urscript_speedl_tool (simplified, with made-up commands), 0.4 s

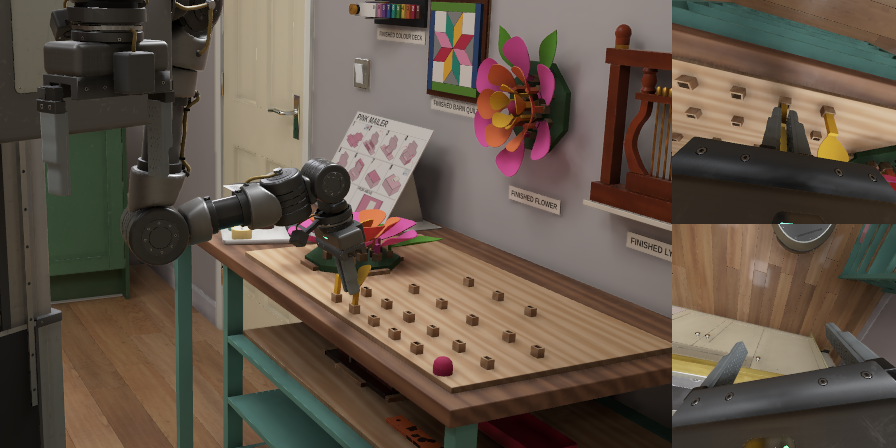R -206 172 907, 0 100 0, 59 0 81, 110. L 40 528 1731, 25 96 12, -44 0 90, 9. Base. Camera 1432, 1 23 97, 100 -2 0

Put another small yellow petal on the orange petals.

right: speedl(in_tool([0.000, 0.000, 0.000, 0.00, 0.00, 0.00]), a=5)
right: rq_move(0)
left: speedl(in_tool([-0.025, 0.002, -0.065, 0.01, -0.01, -0.03]), a=5)
left: rq_move(233)
set_base([0.000, 0.000, 0.000])
